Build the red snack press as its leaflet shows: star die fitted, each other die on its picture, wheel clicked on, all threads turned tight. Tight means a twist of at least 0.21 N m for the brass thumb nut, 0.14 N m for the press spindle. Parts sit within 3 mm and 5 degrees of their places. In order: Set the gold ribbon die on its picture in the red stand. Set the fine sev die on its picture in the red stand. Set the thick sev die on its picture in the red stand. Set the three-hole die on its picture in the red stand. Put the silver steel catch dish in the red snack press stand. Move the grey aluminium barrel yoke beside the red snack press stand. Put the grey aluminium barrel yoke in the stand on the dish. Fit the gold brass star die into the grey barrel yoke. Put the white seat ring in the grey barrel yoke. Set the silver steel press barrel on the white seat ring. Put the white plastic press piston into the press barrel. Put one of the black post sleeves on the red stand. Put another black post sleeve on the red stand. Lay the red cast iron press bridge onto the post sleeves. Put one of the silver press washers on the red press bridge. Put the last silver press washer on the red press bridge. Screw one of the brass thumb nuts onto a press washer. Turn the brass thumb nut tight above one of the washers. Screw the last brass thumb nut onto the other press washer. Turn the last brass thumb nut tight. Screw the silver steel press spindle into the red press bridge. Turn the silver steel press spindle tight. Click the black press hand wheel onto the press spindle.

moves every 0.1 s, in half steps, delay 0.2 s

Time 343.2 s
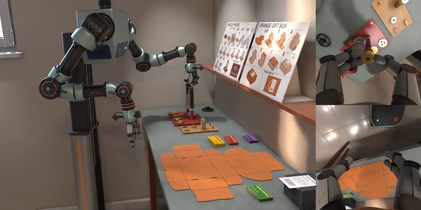C514 R468629596514599498513500599074t500454645i512545647m488545647e381567601 L549602756500600500424500435020t500520629i512483631m488482630e474563770

L496500498500612500500
L497500500500610500500
L497498500500612500500
L497498500502612499500
L497500500502612499500
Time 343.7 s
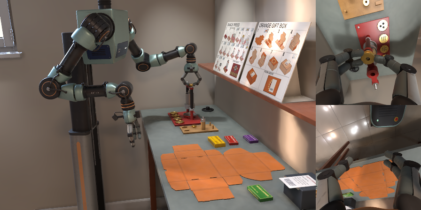C514 R468629596514599498513500599074t500454645i512545647m488545647e381567601 L549602757500600500406500534020t500520629i512483631m488482630e474563771

L497500500500612500500
L497498500500610500500
L497498500500612500500
L498500497500610500500
L498500497500610500500
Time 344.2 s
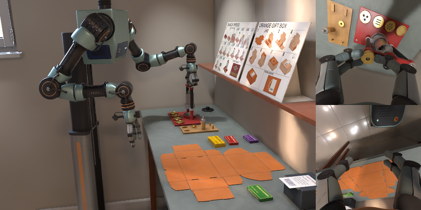C514 R468629596514599498513500599074t500454645i512545647m488545647e381567601 L549602757500600500483500599020t500520629i512483631m488482630e473563771

L498498497500608500500
L498498497500612500500
L498498497500610500500
L498498497499610498500
L498498497499610498500
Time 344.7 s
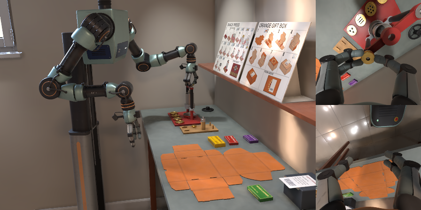C514 R468629596514599498513500599074t500454645i512545647m488545647e381567601 L550602757500600500577500564020t500520629i512483631m488482630e474563770

L496498498502602499500
L496498498502566499500
L496498498500522500500
hold
hold
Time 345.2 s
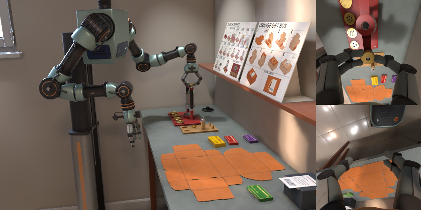C514 R469629596514599498513500599074t500454645i512545647m488545647e381567601 L550602757500600500600500499020t500520629i512483631m488483630e474563771

L496498498500502500500
L496500498500504500500t500493497i500506497m500506498
L496500498500500500500t500498499i500502499m500502499
L496498498500488500500t500501500i500499500m500499500
L499496498500448500500t500502500i500498500m500498500
L500496500500408500500t500502500i500497500m500497500
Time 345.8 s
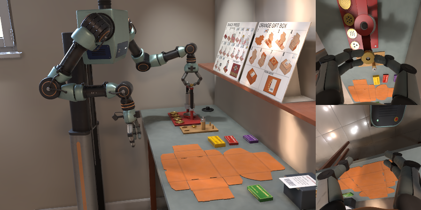C514 R468629596514599498513500599074t500454645i512545647m488545647e381567601 L550602757500600500600500497021t500521629i512483631m488482630e474563770

L500496500500390500500
L497496500500388500500t500501500
L497496500500390500500
L496498501500390500500t500499500
L496498501500390500500t500499500i500499500m500499500
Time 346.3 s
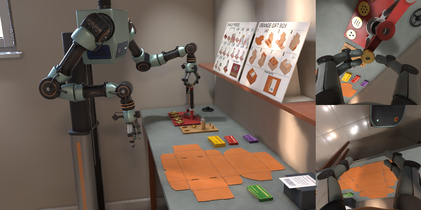C514 R468629596514599498513500599074t500454645i512545647m488545647e381567601 L550602757500600500564500577027t500523629i512480631m488479630e474563771

L496498498500386500500
L496496498500388500500i500499500
L496498498500390500500
L496498498500388500500
L498498497500388500500
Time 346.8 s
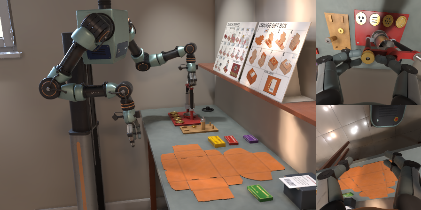C514 R468629596514599498513500599074t500454645i512545647m488545647e381567601 L549602757500600500465500594027t500523629i512479631m488478631e473563771

L498498497500388500500
L496498498500388500500
L497498500500390500500
L499498498500390500500
L498498497500388500500
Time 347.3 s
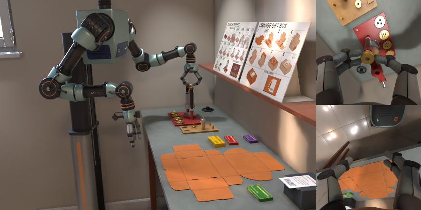C514 R468629596514599498513500599074t500454645i512545647m488545647e381567601 L549602756500600500401500516027t500523629i512478631m488478631e473563771

L498496497500388500500
L498496497500388500500
L499498498502390499500
L499498498502388499500
L499498498500388500500
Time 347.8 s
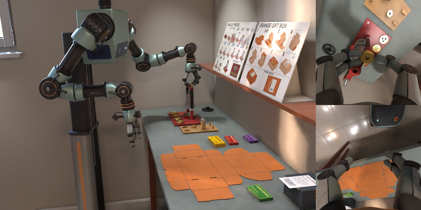C514 R468629596514599498513500599074t500454645i512545647m488545647e381567601 L549602756500600500429500429027t500523629i512478631m488478631e474563771

L499498498500388500500
L499498498500390500500
L500498500500388500500
L500498500500388500500
L497500500500390500500t500498501i500502500m500502500
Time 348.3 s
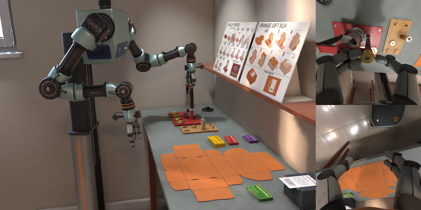C514 R468629596514599498513500599074t500454645i512545647m488545647e381567601 L550602756500600500537500407027t500523629i512478631m488478631e474563770

L497500500500420500500t500495501i500505500m500505500
L497498500502464499500t500495500i500505500
L499498498502524499500t500500499i500501499m500500499
L496498498500578500500t500497497i500503498m500502498
L496498498500606500500t500493495i500506496m500505497
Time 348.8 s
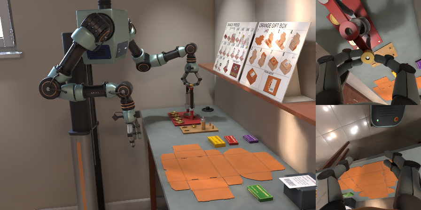C514 R468629596514599498513500599074t500454645i512545647m488545647e381567601 L550602756500600500586500450022t500520630i512481631m488481631e474563770

L496498498500610500500t500491495i500508496m500506497
L496496498500612500500t500491496i500508497m500507498
L496496498500614500500i500508497
L496496498500614500500
L496498498500612500500
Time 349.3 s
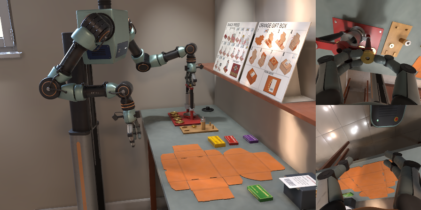C514 R468629596514599498513500599074t500454645i512545647m488545647e381567601 L549602756500600500505500400021t500519629i512481630m488481630e474563770

L496498498499610498500
L496498498497612500500
L497498500500614500500
L497498500500610500500
L496498498500610500500
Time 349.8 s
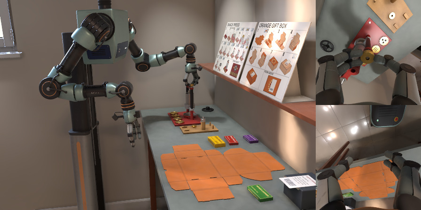C514 R468629596514599498513500599074t500454645i512545647m488545647e381567601 L549602757500600500415500447021t500519629i512481631m488481630e473563771

L498498497500614500500
L498498497500614500500
L496498498500612500500
L496498498500612500500
L498498497501614502500
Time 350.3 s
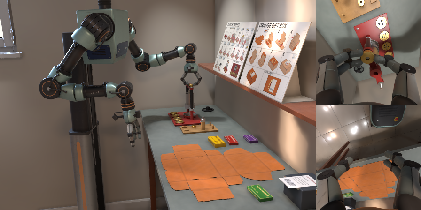C514 R468629596514599498513500599074t500454645i512545647m488545647e381567601 L549602757501600500412501547021t500519629i512481631m488481630e473563771

L498498497501612502500
L496498498500612500500
L496498498500612500500
L496498498500612500500
L498498497500610500500
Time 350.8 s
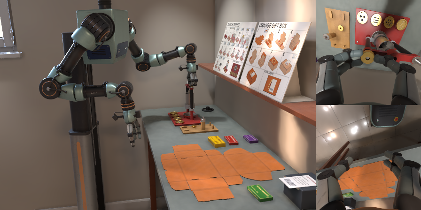C514 R469629596514599498513500599074t500454645i512545647m488545647e381567601 L550602757500600499499501600021t500519629i512481630m488481630e473563771

L498498497502614499500
L498498497502614499500
L496498498502612499500
L496498498500612500500
L496498498500592500500
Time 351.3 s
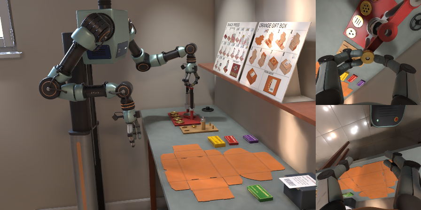C514 R468629596514599498513500599074t500454645i512545647m488545647e381567601 L550602757500600499587500550021t500519629i512481630m488481630e474563770

L497498500502546499500
L497496500502512499500t500493497i500507497
Lt500494497i500505497m500505498
Li500506497
hold
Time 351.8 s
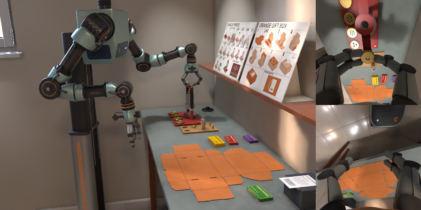C514 R468629596514599498513500599074t500454645i512545647m488545647e381567601 L550602756500600500600500500021t500520629i512481631m488481630e474563770

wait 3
L497496500500504500500
Lt500496498i500504498m500504499
Lt500499499i500502499m500501499
L497496500500490500500t500501500i500499500m500499500
L497496502502450499500t500502500i500498500m500498500
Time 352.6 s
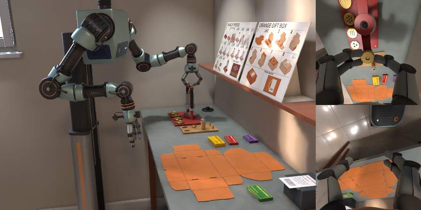C514 R468629596514599498513500599074t500454645i512545647m488545647e381567601 L550602756500600500600500498022t500520629i512481631m488481630e474563770

L498496501502410499500t500502500i500498500m500497500
L497496500500392500500
L497496500500388500500
L496498501500388500500
L496498501500388500500
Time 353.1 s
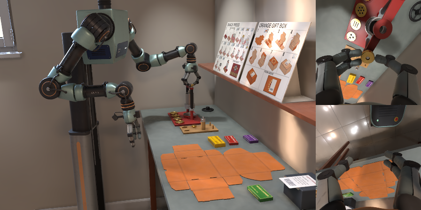C514 R468629596514599498513500599074t500454645i512545647m488545647e381567601 L550602757500600500572500569027t500523629i512479631m488478630e474563770

L496498498500388500500
L496498498500388500500
L496498498500390500500
L496498498500388500500
L496498498500388500500
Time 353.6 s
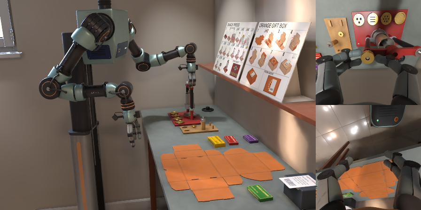C514 R468629596514599498513500599074t500454645i512545647m488545647e381567601 L549602757500600500476500597027t500523629i512479631m488478630e474563771

L496498498500390500500
L498498497500390500500
L498498497502386499500
L498496497502388499500
L496496498500388500500
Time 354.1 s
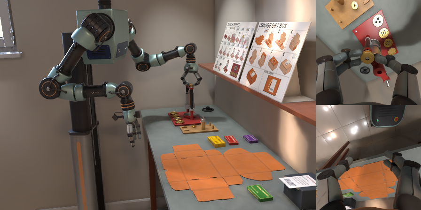C514 R468629596514599498513500599074t500454645i512545647m488545647e381567601 L549602757500600500404500526027t500523629i512479631m488478630e473563771

L499498498500390500500
L499498498500388500500
L499498498500386500500
L499498498500388500500
L499498498502390499500
